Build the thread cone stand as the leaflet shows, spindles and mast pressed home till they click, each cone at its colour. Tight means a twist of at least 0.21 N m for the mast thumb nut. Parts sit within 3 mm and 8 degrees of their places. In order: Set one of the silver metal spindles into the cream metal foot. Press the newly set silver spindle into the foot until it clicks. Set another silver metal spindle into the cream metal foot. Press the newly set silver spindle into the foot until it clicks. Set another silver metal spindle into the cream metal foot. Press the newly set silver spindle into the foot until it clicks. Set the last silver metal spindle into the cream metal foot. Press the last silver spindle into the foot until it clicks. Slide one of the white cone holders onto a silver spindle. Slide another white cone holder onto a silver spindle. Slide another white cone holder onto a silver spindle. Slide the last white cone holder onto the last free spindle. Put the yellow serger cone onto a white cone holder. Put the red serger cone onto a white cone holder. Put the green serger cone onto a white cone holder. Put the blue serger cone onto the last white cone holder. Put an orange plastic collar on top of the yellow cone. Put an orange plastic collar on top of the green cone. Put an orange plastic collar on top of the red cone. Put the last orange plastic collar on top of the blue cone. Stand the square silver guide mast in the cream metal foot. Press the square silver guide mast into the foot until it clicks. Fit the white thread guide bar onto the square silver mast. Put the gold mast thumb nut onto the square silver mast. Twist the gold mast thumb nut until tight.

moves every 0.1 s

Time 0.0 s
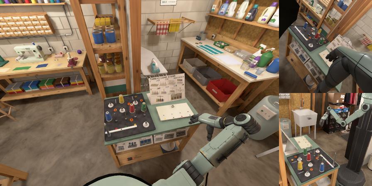C543 R597663339500600500450500586115t519487648i527625649m505626650r484626645e550644275 E469543

hold
Rm500498500
Ri497500500m500477498r500488501
Ri495500500m501448482r500451492
Ri493500499m502437455r502430465
Rm502455450r503442438
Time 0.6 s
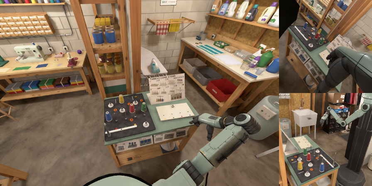C543 R597663339500600500450500586091t519487648i522623649m506571629r483574634e550644275 E469543

Rm502482466r503474446
hold
Rm500499493
Ri500501500m500499494r500500498
R493500506t500503501i500497500
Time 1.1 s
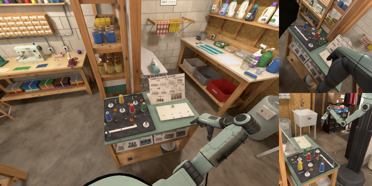C543 R597663339500600500450500586081t520487647i520621650m508553591r486548580e550644275 E469543

R482499516t500507501i500493500
R470498526500499500500t500510501i500491500
R463498532t500511500i500491500
R460498533501499500500t500510500i500491500
R459498531t500510500i500490500
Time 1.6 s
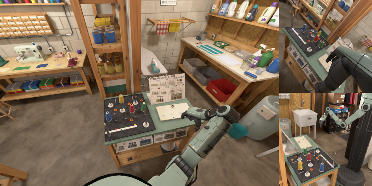C543 R581663353500600500448500586060t520501649i520607650m508552589r486548580e543646281 E469543

R458497529501499501500t500510500i500489500
R457497529t500511500i500489500
R456498528501499501500t500511500i500489500
R454498526t500510500i500489500
R453498524501499501500t500510500i500489500
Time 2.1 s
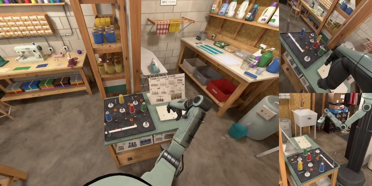C543 R557662369499600501447499585035t520517649i520590650m508552589r486548580e531649288 E469543

R453497522501498501500t500510500i500495500
R453497520t500510500i500495500
R451498518501499501500t500502499i500494499r500500499
R450498515501498501500t501512497i502482496m500500497r500501497
R450498512t500501500i500499500m500501500r500501500
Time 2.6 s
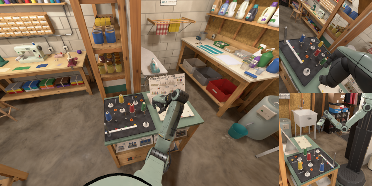C543 R530660380499600501445498583016t520530648i521577649m508552588r486548579e519651293 E469543

R449498509501499501500t500503500i500499500r500500501
R448498506501499501500t499497502i498509502m500500502
R448497503501498501500i499505501
R449497500
R448498497501499501500
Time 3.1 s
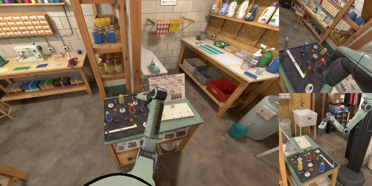C543 R501659383498600502443497582018t519530649i520581650m508552590r486548580e506654293 E469543

R448498494501499501500
R449497491501498501500
R450498488501498501500
R450498485
R451498482501499501500
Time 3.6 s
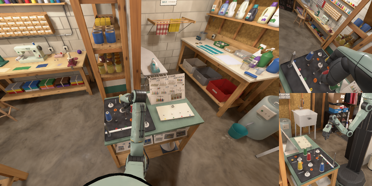C543 R476658379497600504441495581018t519530649i520581650m508552590r486548580e494657288 E469543

R452498479501498501500
R453498477
R455497475500499501500
R456498473500498501500
R456498472
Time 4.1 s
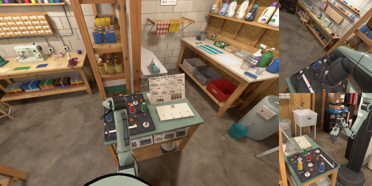C543 R447657365496600505439494579018t519530649i520581650m508552590r486548580e484661280 E469543

R458498470500499501500
R459498469500499501500
R460498468
R461498466500498501500
R461498465
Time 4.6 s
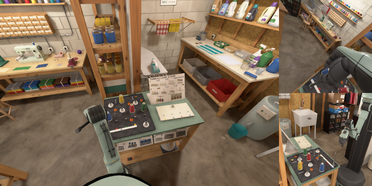C543 R426656350496600506438493578018t519530649i520581650m508552590r486548580e476663272 E469543

R465498466
R469498469
R479498479500499501500
R492499491
hold
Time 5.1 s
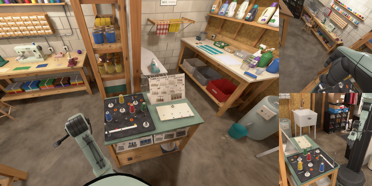C543 R410655335495600507437492577018t519530649i520581650m508552590r486548580e472664266 E469543

hold
R500500501
hold
hold
R499500500
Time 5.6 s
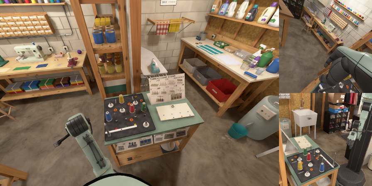C543 R410655335495600506437492577018t519530649i520581650m508552590r486548580e472664266 E469543

hold
hold
hold
B500500498
B500500494
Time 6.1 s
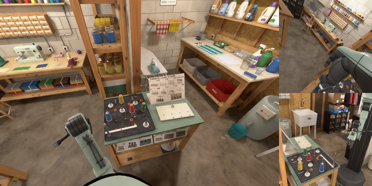C543 R410655335495600506437492577018t519530649i520581650m508552590r486548580e472664266 E469543

B500500489
B500500483
B500500477
R501500501 B500500472
B500500468
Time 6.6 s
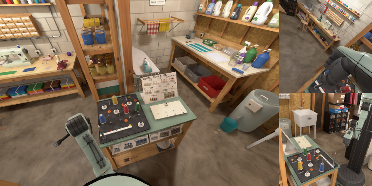C543 R410655335495600506436492577018t519530649i520581650m508552590r486548580e472664266 E469543

B500500463
B500500458
B500500453
B500500449
B500500446
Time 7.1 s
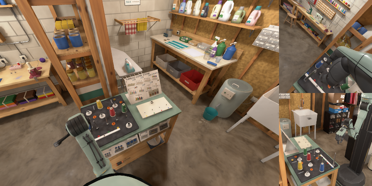C543 R410655335495600506436492577018t519530649i520581650m508552590r486548580e471664266 E469543

R501499500 B500500443
B500500439
B500500437
B500500435
R500500501 B500500433
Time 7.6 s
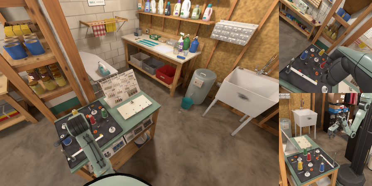C543 R410655335495600506436492577018t519530649i520581650m508552590r486548580e472664266 E469543

B500500432
B500500432
B500500431
B500500431
B500500432
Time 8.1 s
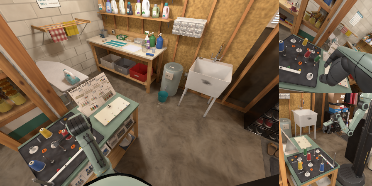C543 R410655335495600506436492577018t519530649i520581650m508552590r486548580e472664267 E469543

B500500433
B500500434
B500500436
B500500439
B500500441
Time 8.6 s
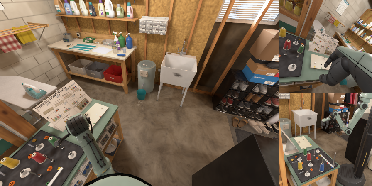C543 R410655335495600506436492577018t519530649i520581650m508552590r486548580e472664267 E469543

R500500499 B500500444
B500500448
B500500452
B500500456
B500500460
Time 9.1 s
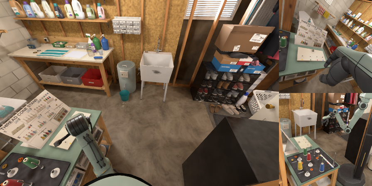C543 R410655335495600506436492577018t519530649i520581650m508552590r486548580e471664266 E469543

B500500465
B500500470
B500500476
R499500499 B500500481
B500500486
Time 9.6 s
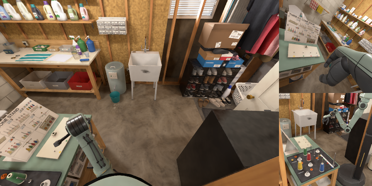C543 R410655335495600506437492577018t519530649i520581650m508552590r486548580e472664266 E469543

B500500491
B500500498
B503500505
B508500513
B514500522
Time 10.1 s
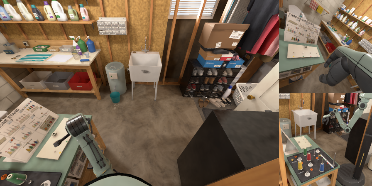C543 R410654335494600506437492577018t519530649i520581650m508552590r486548580e472664267 E469543

R498501501 B519501530
R497501501 B524501538
B528501543
B532501549
B535502555
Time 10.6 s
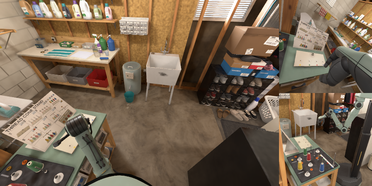C543 R410655335494600506437492577018t519530649i520581650m508552590r486548580e473664265 E469543

B538502559
B540502561
B541502564
R499500499 B542503566
B542503565
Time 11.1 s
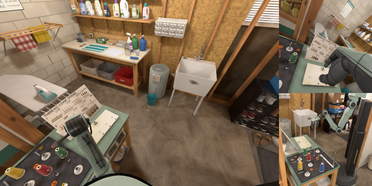C543 R409655335495600506436492577018t519530649i520581650m508552590r486548580e474664265 E469543

B541502562
B540502560
B538502558
B535502554
B531502548
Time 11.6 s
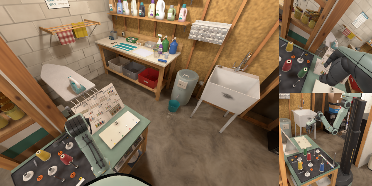C543 R410655334495600506437492577018t519530649i520581650m508552590r486548580e472664266 E469543

B527502541
R501499499 B522501533
R502499500 B517501526
B513501520
B507501511
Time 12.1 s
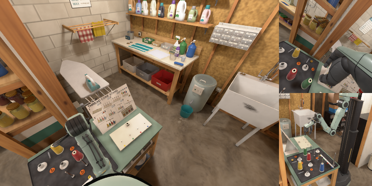C543 R410655335495600506436492577018t519530649i520581650m508552590r486548580e472664266 E469543

R501500500
R502499499500500500500
hold
R500500500
hold
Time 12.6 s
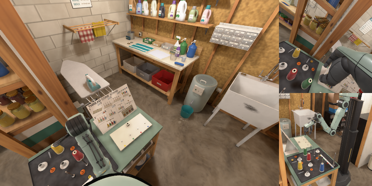C543 R410655335495600506436492577018t519530649i520581650m508552590r486548580e472664266 E469543

hold
hold
hold
B500500500 E505501
E526507
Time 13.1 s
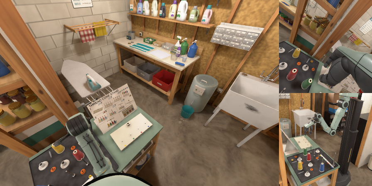C543 R411655336495600506437492578018t519530649i520581650m508552590r486548580e472664267 E470543

E558516
E590525
E612531
E618532
E606529
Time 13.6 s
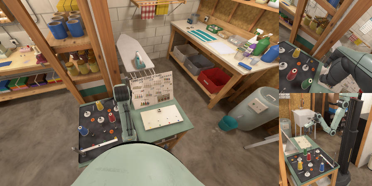C551 R475652367499600508484492598018t519530649i520581650m508552590r486548580e494661277 E500551

E578521
hold
hold
hold
hold
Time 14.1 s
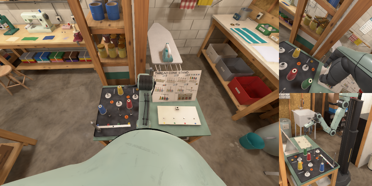C554 R504651370500600508505492600018t519530649i520581650m508552590r486548580e503660278 E512554

hold
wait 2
R486507496
R472514492
R461518489
R456520487
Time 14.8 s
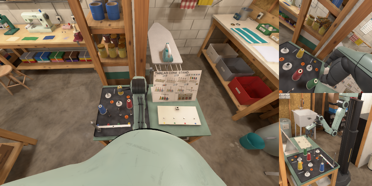C554 R493656367500600508505492600018t519530649i520581650m508552590r486548580e500662271 E512554

R454523487
R454523487
R454523487
R454523487
R454523487500501501500
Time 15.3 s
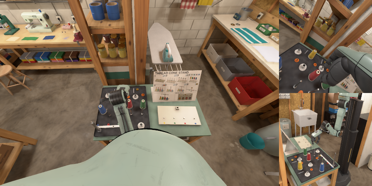C554 R467669360501600508505492600018t519530649i520581650m508552590r486548580e495664260 E512554

R454522487
R454522487
R455522487
R459520489
R466517491
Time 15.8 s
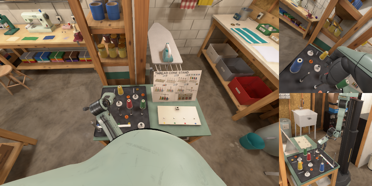C554 R442681353501600508506492599018t519530649i520581650m508552590r486548580e492664257 E512554

R480510494
hold
hold
hold
hold
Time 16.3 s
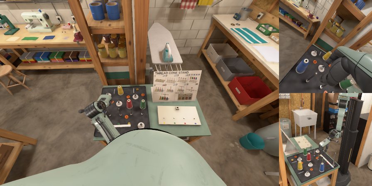C554 R437683352500600508506492599018t519530649i520581650m508552590r486548580e491664257 E512554

hold
R496515501t500506499i500496500
R494530502t500508499i501495500
R495533502i501494500
R497528501500500500500t500504500i501494500
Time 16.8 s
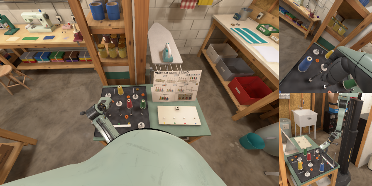C554 R435693353500600508506492600009t519537648i521577650m508552589r486548580e492664256 E512554

R499521501t500503500i500495500
R500514500t500503500i500494500
R500507500t500503500i500494500
R500502500t500504500i501494500
Rt500504500i501494500
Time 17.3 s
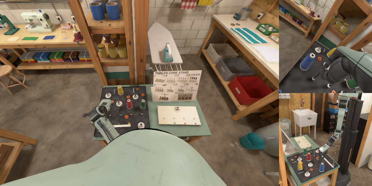C554 R435700353501600508506492600000t520542649i522568651m508552589r486548580e493665255 E512554

Rt500504500i501494500
Rt500502499i500496498
Rt500506498i501492497m500500498r500500498
Rt501511496i502490495m500500496r500500496
Rt502515495i501493496
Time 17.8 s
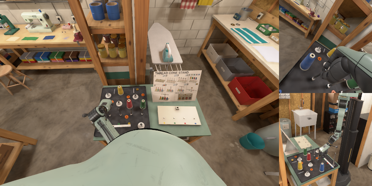C554 R435700353500600508506492600000t519541649i522563651m508552587r486548577e493665255 E512554

Rt502517495i502490496m500500496r500500496
R501500499t503514497i502488497m500500496r500500497
Ri502486496m500500496r500500497
R500500500t503511497m500500496r500501497
hold
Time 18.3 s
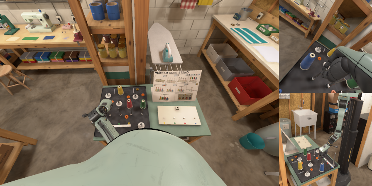C554 R435700353500600508506492600000t519543649i522565651m508552581r486549572e493665255 E512554

Rt503513496m500500496r500501497
R500495500
R501484499m500501497r500501497
R507473497
R517468493
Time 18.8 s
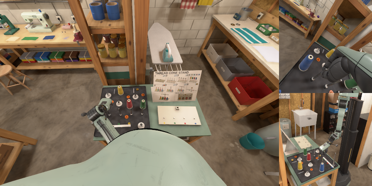C554 R436695352500600508506492600000t519543649i522565651m508553576r486550568e493665255 E512554

R530470488
R540476484
R547482483
R549486484
R551490486
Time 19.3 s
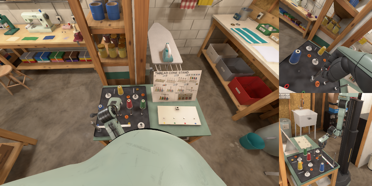C554 R458681344500600508506492600000t519543649i522565651m508553576r486551568e502666244 E512554

R552493488
R550495490
R548496492
R546497493
R544498495t504513496m500501500r500501500
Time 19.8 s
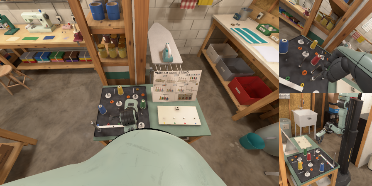C554 R485678338499600508505492600000t519543649i522565651m508553576r486551568e504664230 E512554

R542499498
R542500499
R541499500
R541499501
R542500503
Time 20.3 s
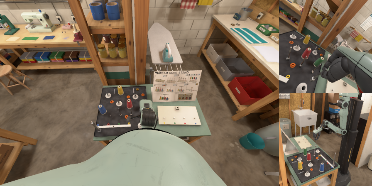C554 R508678338499600508505492600000t519543649i522565651m508554576r486551568e498664228 E512554

R544501504
R547503506
R550503508
R551506510
R551508512
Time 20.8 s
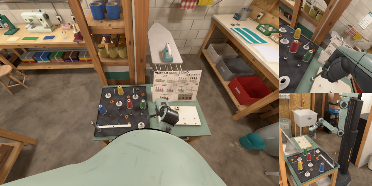C554 R535680341499600508505492600000t519543649i522565651m508554576r486551568e499665241 E512554

R547513513
R541518512
R528522509
R514523505
R504516501
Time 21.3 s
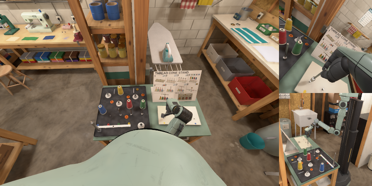C554 R554690346499600508505493600000t519543649i522565651m508554576r486551568e505665250 E512554

R500506499
hold
R499500500500501499500t505513496
hold
hold
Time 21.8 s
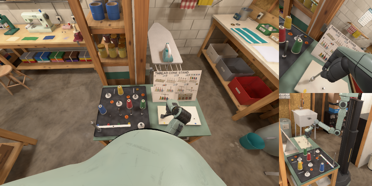C554 R554691346501600508506492600000t520543649i522565651m508554576r486551568e505665249 E512554

hold
R500500500
hold
R500501500
R500502499
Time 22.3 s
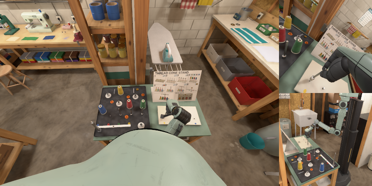C554 R554692346501600508506492600000t522543649i522565651m508554576r486551568e505665249 E512554

Rt500513496i502487496
R499501499
R499502499
R500502499
R500502499
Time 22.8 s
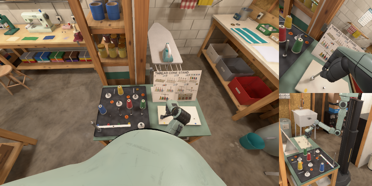C554 R554693346501600508506492600000t522543649i522564651m508554576r486551568e504665248 E512554

R500503500
R500505500
R500506500
R500506499
hold
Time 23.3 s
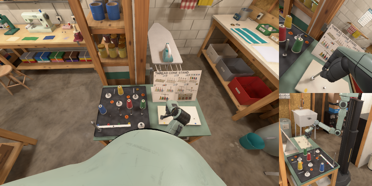C554 R554694346501600508506492599000t522543649i522564651m508554576r486551568e504665248 E512554

hold
R500501500
R500497500
R500494500
R500491500t499513496
